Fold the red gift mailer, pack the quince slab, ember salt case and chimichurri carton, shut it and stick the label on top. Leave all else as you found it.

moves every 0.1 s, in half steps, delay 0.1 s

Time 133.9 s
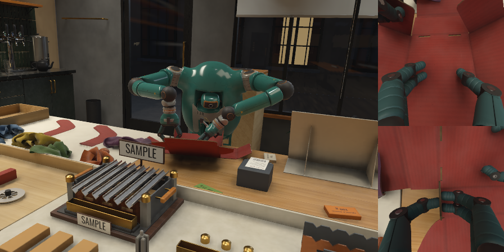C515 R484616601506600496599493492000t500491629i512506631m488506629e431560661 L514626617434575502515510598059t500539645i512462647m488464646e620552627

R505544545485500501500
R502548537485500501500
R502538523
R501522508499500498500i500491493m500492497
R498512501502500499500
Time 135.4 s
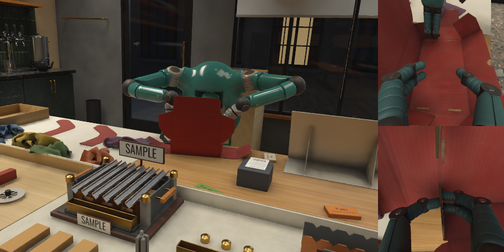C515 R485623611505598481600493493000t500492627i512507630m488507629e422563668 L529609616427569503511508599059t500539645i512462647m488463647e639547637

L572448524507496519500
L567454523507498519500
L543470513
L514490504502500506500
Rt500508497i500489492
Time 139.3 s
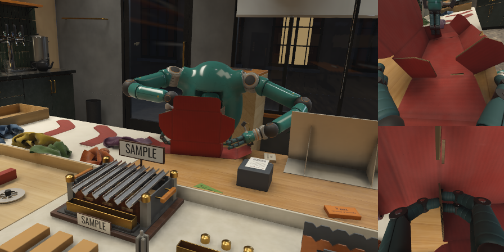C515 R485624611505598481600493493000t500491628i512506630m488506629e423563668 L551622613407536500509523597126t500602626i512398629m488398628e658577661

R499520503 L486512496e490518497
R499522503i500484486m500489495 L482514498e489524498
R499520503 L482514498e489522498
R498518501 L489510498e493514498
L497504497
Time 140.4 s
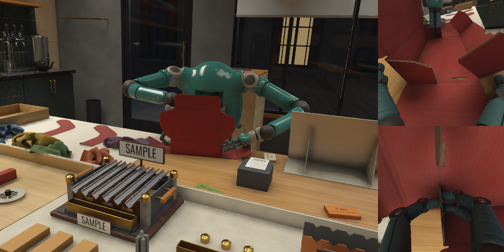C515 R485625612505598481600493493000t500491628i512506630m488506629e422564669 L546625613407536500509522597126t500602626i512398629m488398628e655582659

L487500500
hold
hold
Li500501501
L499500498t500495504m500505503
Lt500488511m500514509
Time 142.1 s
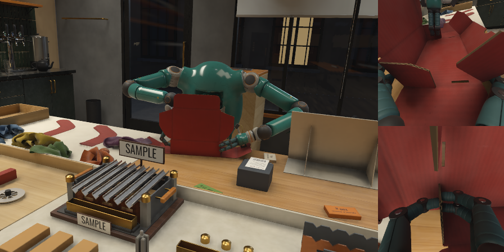C515 R485625612505598481600493493000t500491628i512506629m488506629e422564669 L543625613407536500509523597126t500595631i512399630m488406634e654582658

hold
L497498499504500499500t500494504i500506505m500503502
L497496497506500500500t500485509i500512509m500510506
L497496497508500499500t500476512i500520512m500518509
L497496497508500499500t500475512i500520512m500519509
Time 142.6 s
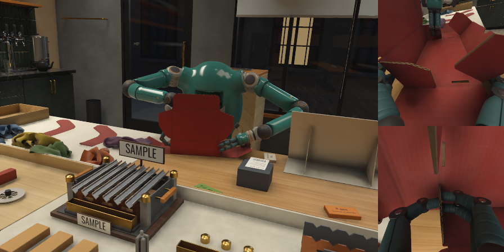C515 R485625612505598481600493493000t500491628i512506629m488506629e422564669 L543624613407536501509521597126t500594632i512400631m488407635e654582658

L495494498508500499500t500476511i500522512m500520509
L495494498510500499500t500478510i500520511m500520509
Lt500478509i500521510m500521508
R501514502 Lt500478509i500521510m500521508
L494502500504502499500t500478509m500521508
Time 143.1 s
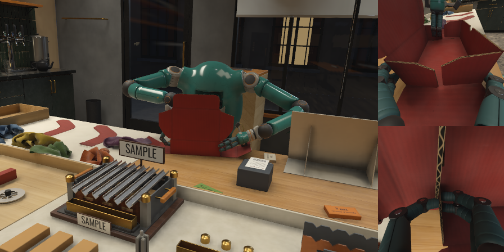C515 R485625612505598481600493493000t500491628i512506629m488506629e422564669 L544623613407537502509516598126t500586638i512407635m488413638e654581657

Lt500476510i500521510m500522509
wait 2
Rt500510495i500487490m500492497 Lt500475510i500522510m500524510
Rt500503499i500495497m500497499
Rt500499500i500501500m500501500
Rt500498500i500502500m500502500 Lt500477509i500521509m500523509
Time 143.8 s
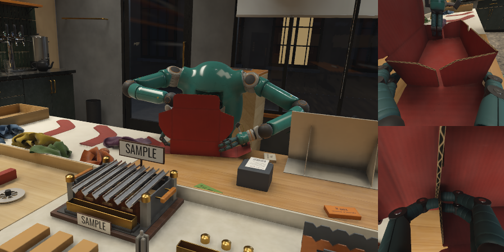C515 R485626612505598481600493493000t500490628i512505629m488506629e422564669 L544623612407537502509516598126t500586638i512409636m488415639e654581657

Rt500497500i500504501m500504500 L496500501502502499500t500479508i500520509m500521508
R503498501t500496500i500505500m500505500 Lt500480508i500518508m500520508
R503470503t500490501i500511501m500511501 L498500501t500481508
R501442504t500489501
R495432510504508494500t500493500
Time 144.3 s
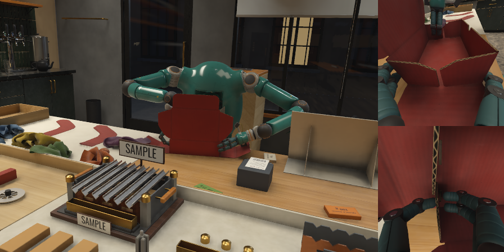C515 R485622612505598482599493493015t500482629i512514629m488514630e422564669 L543623613407537503509516598126t500587638i512410636m488415640e653581656

R487434517509516488500t500499500i500504501 L500502500500500500500
R476438528514526480500t500502500
R470444534518534473500m500501500
R466446535520540472500 L500500500498500501500t500479509i500518508m500520507
R466448535520540472500
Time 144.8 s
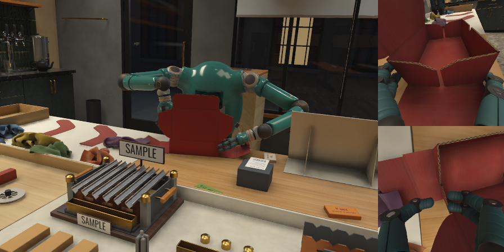C515 R480605619519598490593479470023t500479629i512519631m488519630e415556675 L543623612407537503509516598126t500587637i512411636m488416640e653581656

R468448537519538470500
R470450534520536472500e465474557 L502502499t500477510i500519509m500521508
R480468522513522483500
Li500520509m500522508
hold
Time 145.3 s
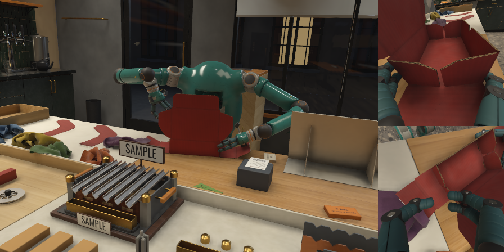C515 R473593627538593496574467441023t500479629i512519631m488519630e406550689 L543624612407537502509517598126t500588637i512411637m488416640e653581657

Li500519508m500521507
Lt500478509i500518508m500520507
hold
L501498502
R499500503
R499500503
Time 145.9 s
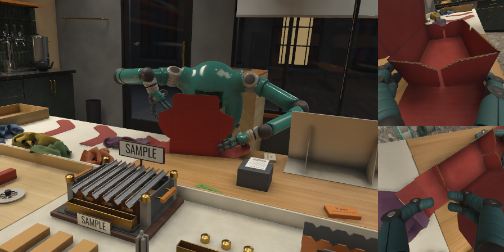C515 R473594627537593496574467442023t500479629i512519631m488519630e406550689 L544623613407537502509517598126t500588637i512411637m488417640e653581657

Lt500477510i500519508m500521508
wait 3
Rt500497503i500504503m500504503
Rt500478511i500522512m500522512
Rt500448510i500553512m500553512
Rt500431497i500571498m500571498
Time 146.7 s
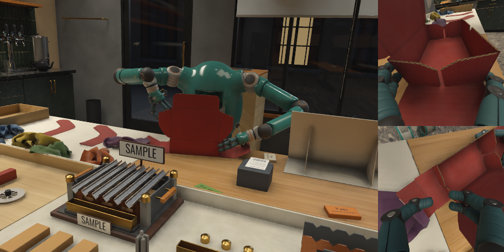C515 R473594627537593496574467442034t500474634i512525635m488525635e406550689 L544623613407537502509517598126t500588637i512412637m488417640e653581657

Rt500441486i500561486m500561486
Rt500466484i500535484
Rt500486490
hold
hold
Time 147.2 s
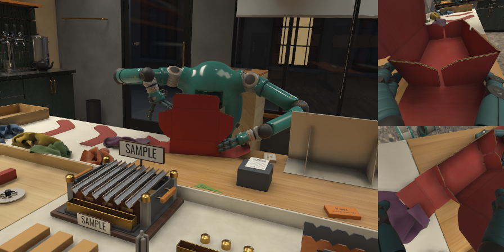C515 R473594627537593496574467442126t500400627i512601630m488601630e406550689 L544623613407537502509517598126t500588637i512412637m488417640e653581657

R487504500511518483500 Lt500478509i500517507m500520507
R477510502521534469500
R472512504525540464500
R472512504525540462500 Lt500477510i500518508m500522508
R472512504523540462500 Lt500475510i500519508m500523508
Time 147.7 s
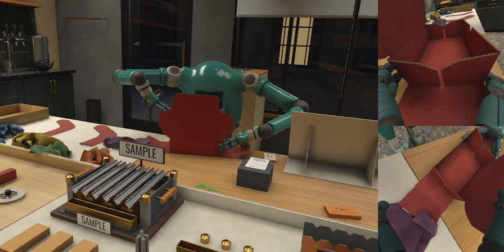C515 R470595628553585498555464424126t500399626i512602629m488602629e403552695 L544623613407537502509517598126t500588637i512412637m488417640e653581657

R473514503523540464500
R478518499525538464500
R485528493528536465500m500501499
R497540484530532464500
R505552479532530465500e507546489
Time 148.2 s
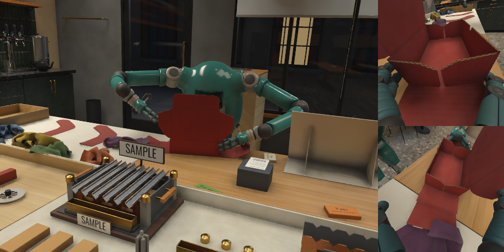C515 R464599627577563492512473404126t500399626i512602629m488602629e400557705 L544623613407537502509516598126t500588637i512412637m488417640e653581657

R513558476533528467500 Lt500477510m500522508
R519558476528524471500
R545558482517514481500e519568487
R564554490 Lt500478509i500517508m500521507
R547532496
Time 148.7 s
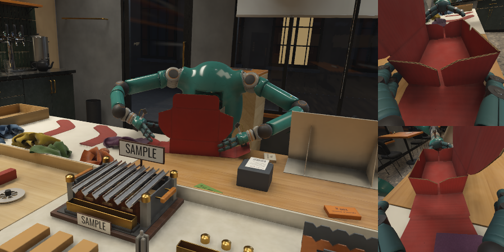C515 R470614621590542487486500401126t500399626i512602629m488603628e403572701 L544623613407537502509517598126t500588637i512412637m488417641e653581657

R516510498
hold
R500500500
R504500501
R525502500500502500500
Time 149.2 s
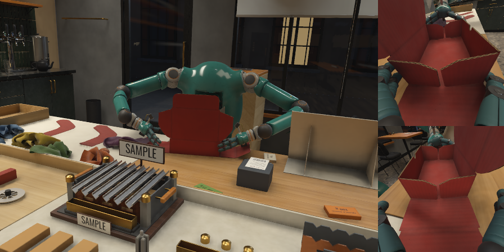C515 R476618621590542487486500401126t500399626i512602629m488603628e405576700 L544623613407537502509517598126t500588637i512412637m488417640e653581657

R549506500
R561508500500504500500
R557506499
R534504501
hold
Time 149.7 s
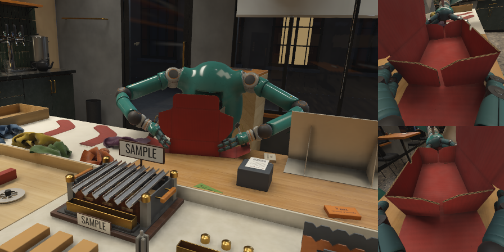C515 R489619621590542485483500401126t500399626i512602629m488603628e407579697 L544623613407537502509517598126t500588637i512412637m488417640e653581657

R500500500
hold
Rt500504504i500496503m500495504
Rt500511510i500487508m500486509
Rt500511510
Rt500512510i500489507m500489507
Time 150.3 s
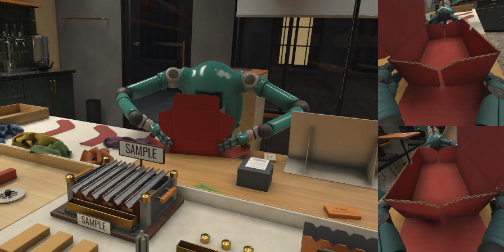C515 R489619621590542485483500401126t500405632i512595634m488594634e407579697 L544623613407537502509517598126t500588637i512412637m488417640e653581657

Rt500506504i500505497m500493505 Lt500476510i500519508m500523508
Rt500502501i500501499m500497501
R502500499t500503502i500496502m500496502
Ri500496502m500495502
Rt500504502i500497501m500495503
Rt500506504i500497502m500493504
Rt500506503
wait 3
Lt500481509i500514507m500517507
L498500501t500494503i500505502m500506502
Lt500501499i500499499m500499499
Lt500502498i500498498m500498498
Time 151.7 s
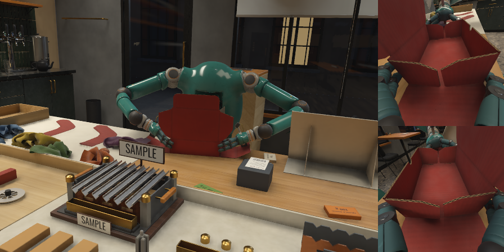C515 R489619621590542485483500401126t500412637i512591636m488588638e407579697 L544623613407537502509517598126t500589636i512411637m488417640e654581657

Lt500503498i500497498m500497498
Ri500496502m500492504 Lt500504497i500496498m500496497
Lt500511491i500489494m500484491
Rt500506504i500495503m500491505
Lm500489493
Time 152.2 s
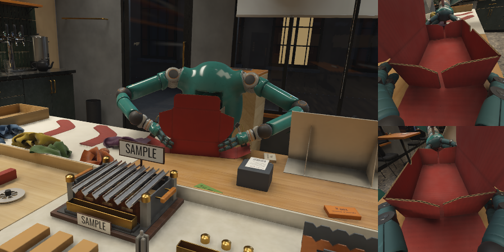C515 R489619621590542485483500401126t500412637i512590636m488587638e407579697 L543623613407537503509517598126t500595632i512404633m488409636e653581657

Rt500508504m500490505
hold
Rt500509505i500495503m500489505 Lm500499499
L504498501
L527490497
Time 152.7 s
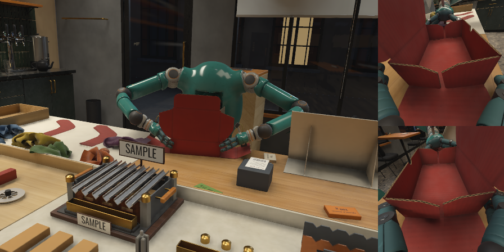C515 R489619621589542485483500401126t500412637i512590636m488587639e407579697 L544623613407537502509517598126t500602626i512398629m488398629e653581657

L550478493501502497500
L561468491509502490500e526444508
L563460493519504481500
L569456491520504474500
L575460491516504473500
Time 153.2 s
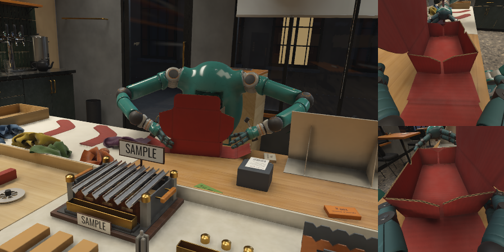C515 R489619621590542485483500401126t500412637i512589637m488587639e407579697 L558615611411545508512507599126t500602626i512398629m488398629e659570659

L585462489508502474500
L587466489500502475500
L557478493498500484500
L520492497
hold
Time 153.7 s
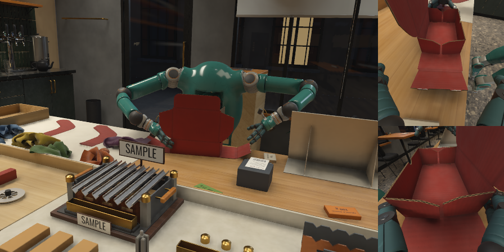C515 R489619621590542485483500401126t500412637i512589637m488587639e407579697 L577608609422561511513500599126t500602626i512398629m488398629e663553662

hold
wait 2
Lt500494506i500511509m500511509
Lt500494507i500517513m500516512
Li500519512m500519512
Li500520511m500520511
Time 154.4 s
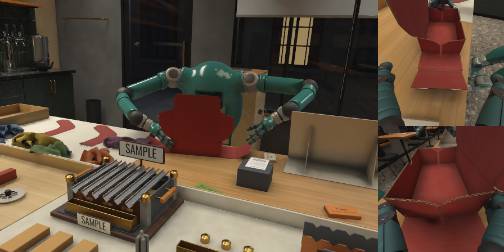C515 R489619621590542485483500401126t500412637i512589637m488587639e407579697 L577608609422561511513500599126t500598631i512409638m488409638e663553662

Li500521509m500521509
Li500521508m500521508
Li500522506m500522506
Rt500508504m500488505 Li500522505m500522505
Li500522503m500522503
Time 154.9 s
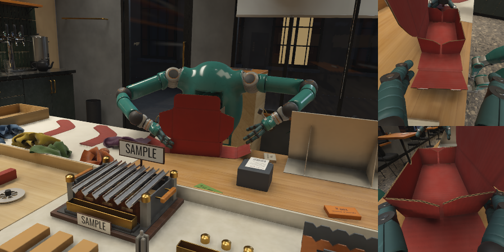C515 R489619621590542485483500401126t500412637i512589637m488587639e407579697 L577608609422561511513500599126t500596633i512440651m488440650e663553662

Li500522501m500522501
Li500522500m500522500
Li500522498m500522498
L502504499499500498500i500522497m500521497
L518526496501502485500t500501499i500521495m500521495
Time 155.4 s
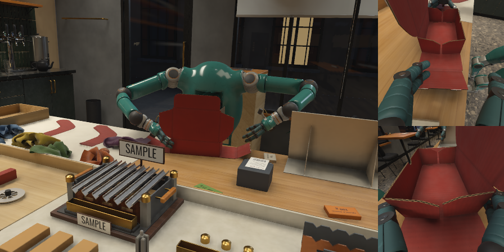C515 R489619621590542485483500401126t500412636i512589637m488586639e407579697 L577608609422561511513500599105t500596633i512474652m488473651e663553662

L535550492504502469500t500502499i500521494m500520494
L543560489504500463500t500502498i500520492m500520492
L541558490503500465500t500503498i500515492m500517492e486500479
L525536493503500478500i500510493m500512492
L508512497501500491500i500507494m500508493
